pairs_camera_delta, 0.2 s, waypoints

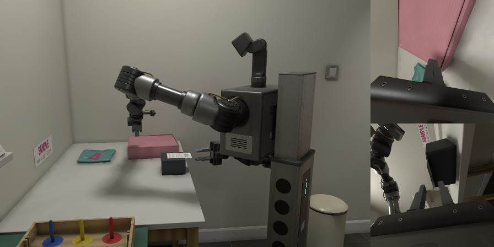R 61 152 1494, -94 7 -34, -1 98 21, 30. L -255 54 1636, -10 68 73, 14 73 -67, 0. Base. Camera 534, 0 -98 -21

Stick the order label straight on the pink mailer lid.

R: position x=-9 y=+0 z=-2 rotation rx=+0.1 ry=-0.1 rz=-0.5 | L: position x=+1 y=-1 z=-1 rotation rx=+0.0 ry=+0.1 rz=+0.0 grip=+3 | base forward=+0 left=+0 turn_left=+0.0
